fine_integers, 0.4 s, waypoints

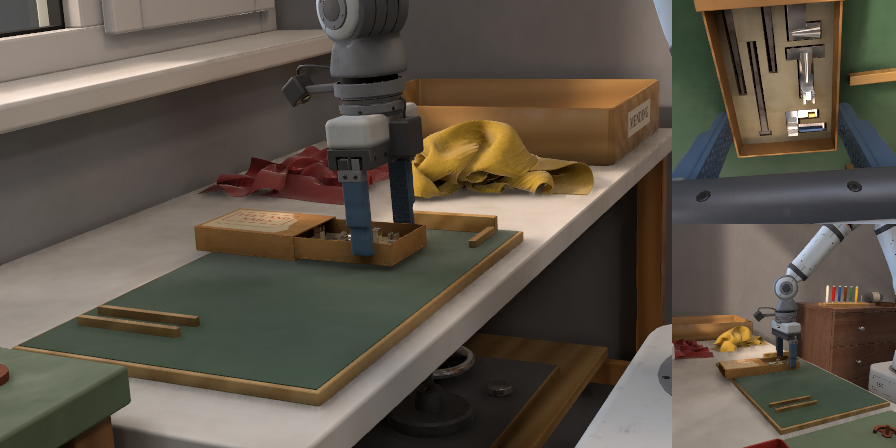R 450 -182 38, -5 0 -100, -4 -100 0, 80. Camera -14 791 321, 46 -86 -25, -89 -46 -6
45006,-18174,3821,-31381,625,773,7961

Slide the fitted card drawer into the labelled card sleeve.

46170,-18251,3821,-31401,499,665,7837
